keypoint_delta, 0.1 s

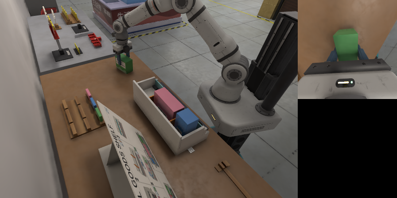R -145 605 981, 0 100 0, 71 0 70, 55. Base. Camera 665, 1 69 72, 100 -2 0

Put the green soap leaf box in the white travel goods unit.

R501479500503500503496500497 B500500500
